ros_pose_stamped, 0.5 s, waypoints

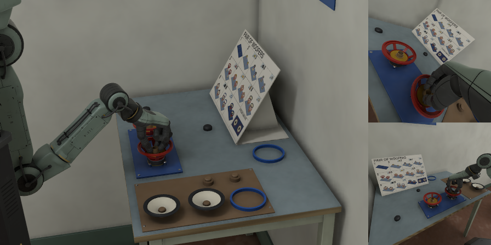R 421 -238 64, 3 -2 -100, 85 -52 4, 13, tips 19 39 149, 31 71 150, 8 72 149, -13 52 68. Base. Camera -947 -1022 999, 79 39 -48, 42 -91 -5
pose: {position: {x: 0.4211, y: -0.2384, z: 0.0636}, orientation: {x: 0.872, y: 0.490, z: 0.011, w: 0.015}}
gripper: {position: 0.0132}
thumb: {thumb_x: 0.0192, thumb_y: 0.0393, thumb_z: 0.1487}
index: {index_x: 0.0308, index_y: 0.0708, index_z: 0.1501}
middle: {middle_x: 0.0084, middle_y: 0.0724, middle_z: 0.1494}
ring: {ring_x: -0.0134, ring_y: 0.0522, ring_z: 0.0676}
base: {forward: 0.0000, left: 0.0000, turn_left: 0.000}

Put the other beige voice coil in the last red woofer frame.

pose: {position: {x: 0.4209, y: -0.2382, z: 0.0615}, orientation: {x: 0.872, y: 0.489, z: 0.011, w: 0.015}}
gripper: {position: 0.0000}
thumb: {thumb_x: 0.0197, thumb_y: 0.0428, thumb_z: 0.1476}
index: {index_x: 0.0308, index_y: 0.0688, index_z: 0.1496}
middle: {middle_x: 0.0079, middle_y: 0.0709, middle_z: 0.1489}
ring: {ring_x: -0.0133, ring_y: 0.0518, ring_z: 0.0681}
base: {forward: 0.0003, left: 0.0000, turn_left: 0.000}
